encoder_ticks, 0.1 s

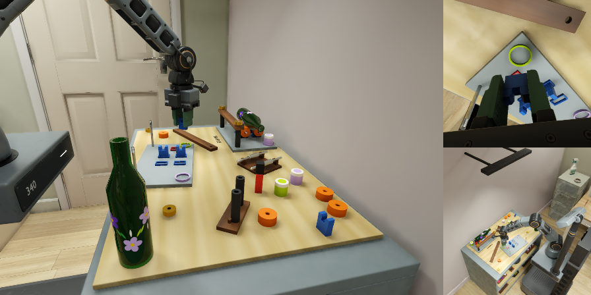R joints -28 38 95 1 47 -23, 496 230 105, 0 1 -100, 77 -64 -1, 26. Torso joints 411. Base. Camera 444 -528 317, 21 90 -37, 97 -22 1
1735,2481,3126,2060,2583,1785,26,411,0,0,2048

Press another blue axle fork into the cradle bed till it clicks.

1786,2436,3193,2054,2567,1629,16,411,0,0,2048
